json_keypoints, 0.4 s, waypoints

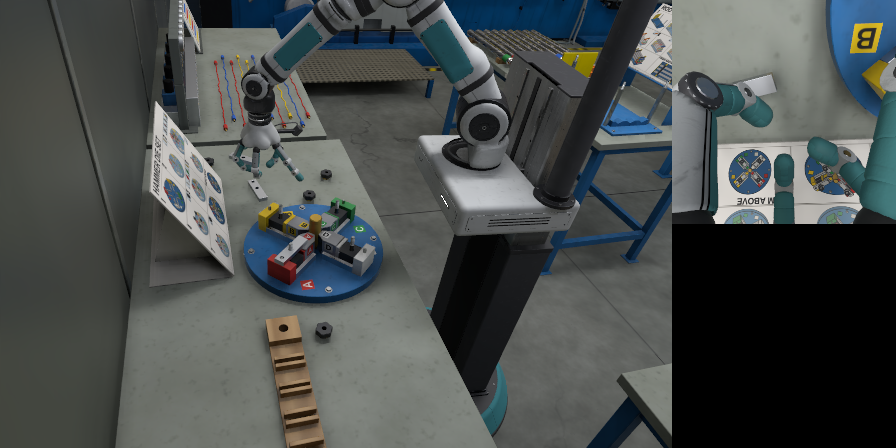R 568 -178 113, -1 0 -100, 78 63 0, 40, tips 0 -28 133, 113 -37 129, 17 23 133, -16 22 132, -113 -37 129. Base. Camera 602 956 835, -17 -76 -62, -98 16 8
{"arm": {"points": [568.7, -178.7, 233.3, 544.7, -197.0, 113.4, 591.0, -159.4, 113.2], "thumb": [0.0, -27.8, 132.8], "index": [113.0, -37.0, 129.0], "middle": [16.5, 23.0, 132.8], "ring": [-15.9, 22.1, 132.3], "little": [-113.1, -36.7, 129.0]}, "base": [0.0, 0.0, 0.000]}

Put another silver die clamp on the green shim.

{"arm": {"points": [579.4, -240.2, 177.7, 551.4, -249.7, 57.6, 608.0, -230.7, 57.7], "thumb": [0.0, -28.5, 132.8], "index": [113.5, -36.8, 128.4], "middle": [16.6, 23.1, 132.7], "ring": [-15.7, 22.2, 132.2], "little": [-112.6, -36.6, 129.4]}, "base": [-0.2, 0.0, 0.000]}
